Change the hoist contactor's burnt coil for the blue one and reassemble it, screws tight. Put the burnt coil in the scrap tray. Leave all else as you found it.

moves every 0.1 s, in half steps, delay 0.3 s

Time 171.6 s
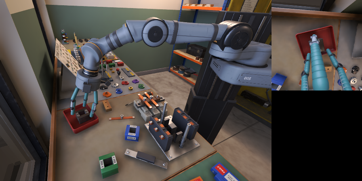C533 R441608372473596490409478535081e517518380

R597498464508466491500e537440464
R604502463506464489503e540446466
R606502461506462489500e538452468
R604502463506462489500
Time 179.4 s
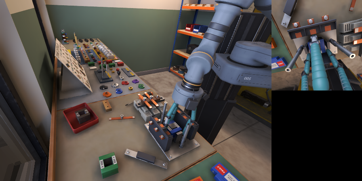C533 R546609351488599494418494556081e575480355

R495418517499516496500
R492434533497530495490
R489452553495550493500
R489468567495564491492
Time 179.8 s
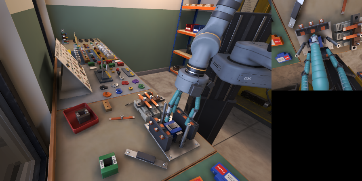C533 R546593352488599494419494559077e577467355

R485482579496576489500
R479490586498584489492
R479494588497586491500
R481494588499586492492
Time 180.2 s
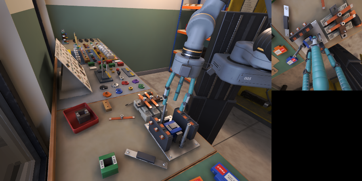C533 R544584363491600496448499585064e578458361

R483494586501584492500
R484498581501580492500
R486510569501568494500
R489522555503554496500
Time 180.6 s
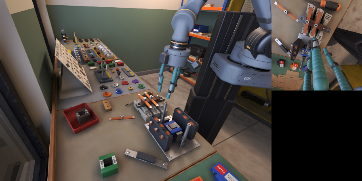C533 R540582382496600498509503600053e573459371

R492540535502534498500
R495554515502518500500
R497552506
R500538500
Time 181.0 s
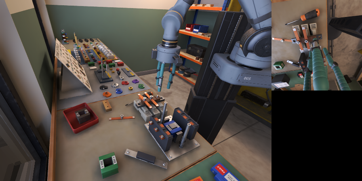C533 R537585396500600499553500585053e567462380

R500520500
hold
hold
hold
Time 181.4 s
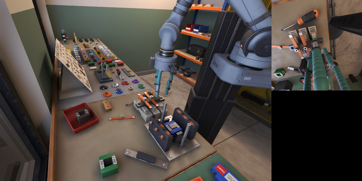C533 R536595397500600500557500582053e560468384

R501526496
R499552496
R498556498
R500544500
R500524500
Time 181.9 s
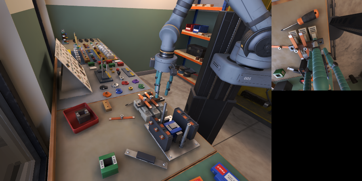C533 R536597397500600500557500582053e559470385

hold
R500500498
R500500498500500500473
hold
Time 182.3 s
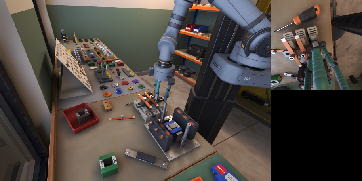C533 R536607396500600500557500582053e554477387

hold
hold
hold
hold
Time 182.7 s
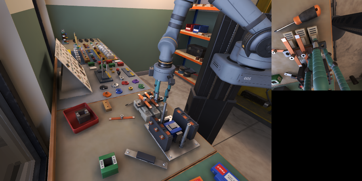C533 R536607396500600500557500582047e554477387

hold
hold
R500478502
R500452500
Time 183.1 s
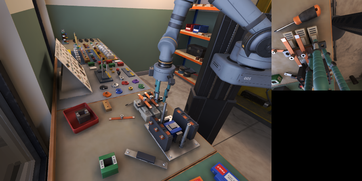C533 R536607396500600500557500582042e554477387

R499424496500494502500
R502406488500484500500
R504416474500464498500
R505436458501446496500
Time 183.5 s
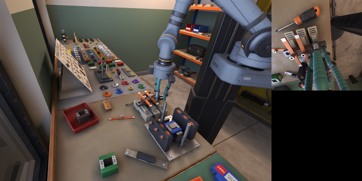C533 R536602396501600500556499583042e556474386

R505456444499430494500
R505464436499418492500
R507470432498412489500
R508474430495412491500
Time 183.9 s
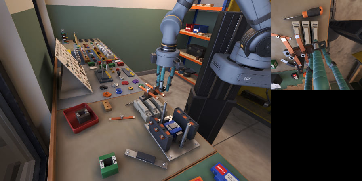C533 R537586391503600501534498594042e565463378

R508476430493412491500
R509476433492414488500
R507484436492420488500
R505496446491432490500
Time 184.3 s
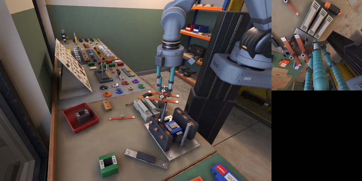C533 R539580377510599504471499596042e567460367

R503512468493460493500
R502522488494484497500
R500516500
hold
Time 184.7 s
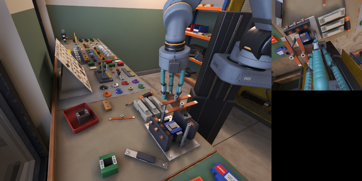C533 R540577363515599508423506563042e568459359

R502496500
hold
R500498498
R500504498494500499500
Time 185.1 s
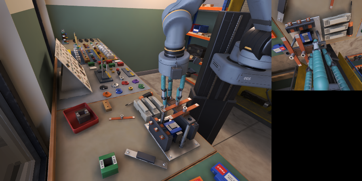C533 R540581362515599508418508557042e565461358

R503510496492500501500
R502510498
R502508498496500499500
R502506500
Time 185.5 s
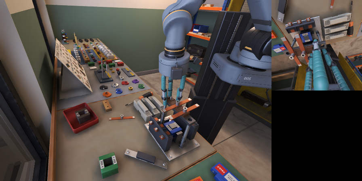C533 R541581362515599507418509557042e565461359

R502506502
R506502503
R510500504496500499500
R508500503493500505500
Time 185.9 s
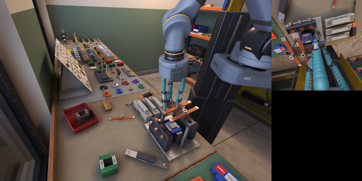C533 R541584361515599505418509557042e563462359

R508502501492500511500
R506502501491500515500
R504502501492500513500
R502500500493500505500
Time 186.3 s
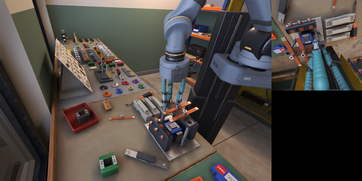C533 R541585362512599503418508557042e564462360

hold
hold
R502506500
R502514500
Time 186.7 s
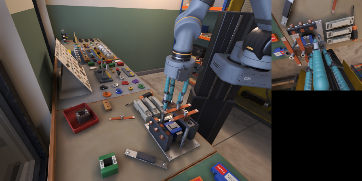C533 R542586362502600498418503557042e568460362

R502524500
R500532500498500500500
R500536500
R500536500
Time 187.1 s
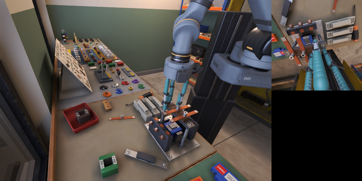C533 R542588362502600498418503557042e566462362

R500534500e480530499
R500532500e484530501
R502524498e486522502
R502516500e491516503
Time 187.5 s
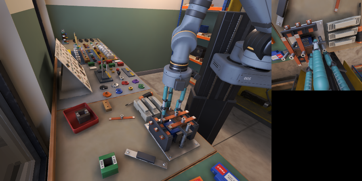C533 R542597362502600498418503557042e560467362

Re496506501
R500502500
hold
hold
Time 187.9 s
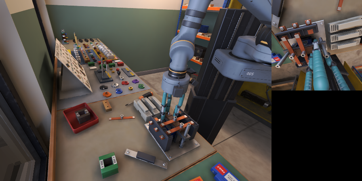C533 R542603362502600498418503557042e556472362

R500506500502500500510
hold
hold
hold
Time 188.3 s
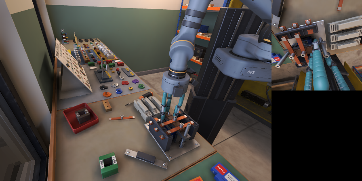C533 R542603362502600497418503557042e556472362

R500494500
R500476500
R500452500
R500424500
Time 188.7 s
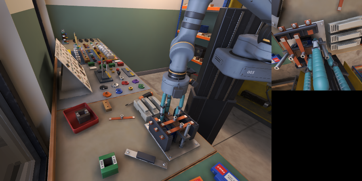C533 R542604362502600498418502557052e556473362

R500404500500500500497
R493408503500502500500
R479428507500504498493
R447474511500510498500
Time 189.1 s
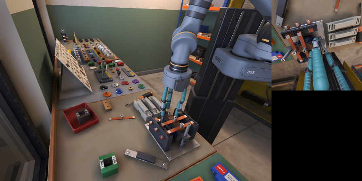C533 R541594362501600498418502557052e561465361

R420520517500514498493
R405544521500516500500
R403548522500518502494
R405548523502518502500
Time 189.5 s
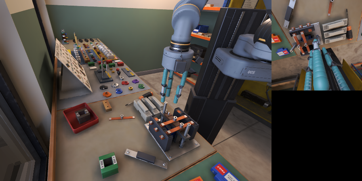C533 R536579363501600499420502560044e568456361

R403548522502518502494
R401548520501518504500
R401550522499518504495
R405548522499516504500
